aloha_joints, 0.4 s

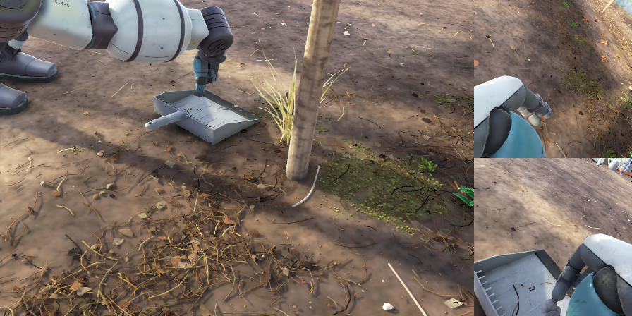R joints 69 36 -54 92 73 -57 -54, 621 -67 113, -11 2 -99, 6 100 1, 8, tips 25 37 133, 27 75 136, 9 55 85. L joints 41 8 10 120 27 -62 70, 761 237 358, 48 -73 -48, -67 -66 34, 119, tips 21 13 152, 30 -130 154, 6 -130 154. Torso joints 11. Camera 846 -1269 746, -8 82 -57, 99 14 7
[0.709, 0.143, 0.169, 2.086, 0.466, -1.083, 1.220, 1.00, 0.021, 0.013, 0.152, 0.030, -0.130, 0.154, 0.006, -0.130, 0.154, 1.199, 0.624, -0.943, 1.611, 1.276, -1.002, -0.940, 0.06, 0.025, 0.037, 0.133, 0.027, 0.075, 0.136, 0.009, 0.055, 0.085, 0.011]

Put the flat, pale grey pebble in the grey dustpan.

[0.709, 0.143, 0.169, 2.086, 0.467, -1.083, 1.219, 1.00, 0.021, 0.013, 0.152, 0.030, -0.130, 0.154, 0.006, -0.130, 0.154, 1.116, 0.503, -0.934, 1.545, 1.034, -0.844, -0.639, 0.03, 0.025, 0.040, 0.132, 0.027, 0.072, 0.134, 0.009, 0.055, 0.084, 0.011]
